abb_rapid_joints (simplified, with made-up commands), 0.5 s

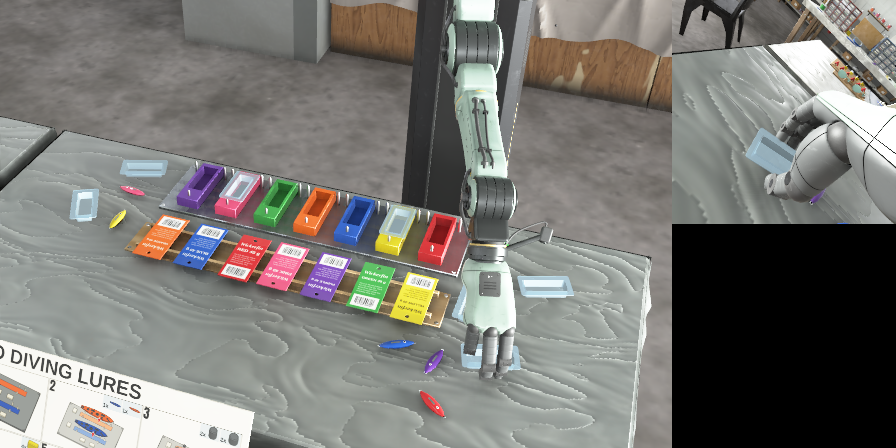R joints -21 31 49 -4 -41 6, 728 265 27, 3 1 -100, 96 29 3, 48, tips 20 21 149, 31 88 150, 8 89 150, -13 49 76. Torso joints 785. Base. Camera 1788 377 1113, -74 -27 -62, -36 93 2
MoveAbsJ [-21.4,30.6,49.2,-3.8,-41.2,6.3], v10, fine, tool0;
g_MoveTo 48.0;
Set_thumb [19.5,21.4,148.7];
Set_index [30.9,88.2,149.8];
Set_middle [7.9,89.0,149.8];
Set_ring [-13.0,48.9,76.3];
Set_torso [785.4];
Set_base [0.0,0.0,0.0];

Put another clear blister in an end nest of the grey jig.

MoveAbsJ [-17.7,21.0,73.0,8.5,-55.8,-13.3], v200, fine, tool0;
g_MoveTo 33.0;
Set_thumb [20.1,24.9,148.2];
Set_index [30.8,86.0,149.4];
Set_middle [7.7,87.6,149.4];
Set_ring [-13.1,48.8,76.4];
